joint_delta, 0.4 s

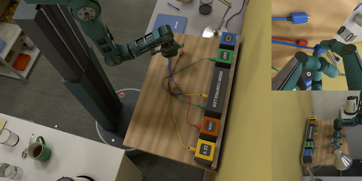R joints -21 -2 111 -2 -107 -52, 378 186 60, 22 59 -78, 20 75 63, 24, tips 0 29 107, 14 8 152, -13 7 151. Torso joints 842. Base. Camera 467 -626 1207, -21 41 -89, 98 15 -16

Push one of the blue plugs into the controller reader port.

R565479596506447603486t500500500i490494495m509494495 B500500500
